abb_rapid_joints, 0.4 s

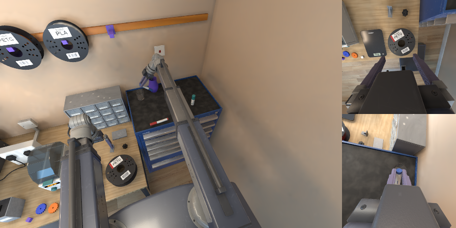R joints 4 184 196 33 -80 -101, 878 -92 1123, 20 53 -82, 97 1 25, 16. L joints 5 2 16 0 -90 -5, 467 207 1081, 0 0 -100, 0 -100 0, 80. Torso joints 830. Camera 33 -25 1776, 60 -21 -77, -33 -94 0
T_ROB_R: MoveAbsJ [3.6,183.8,195.9,33.4,-80.1,-101.1], vmax, fine, tool0;
T_ROB_R: g_MoveTo 15.6;
T_ROB_L: MoveAbsJ [5.1,2.4,15.8,0.0,-90.1,-5.1], vmax, fine, tool0;
T_ROB_L: g_MoveTo 80.0;
Set_torso [830.1];

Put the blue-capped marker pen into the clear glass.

T_ROB_R: MoveAbsJ [4.6,187.5,199.5,42.2,-76.2,-87.1], vmax, fine, tool0;
T_ROB_R: g_MoveTo 0.0;
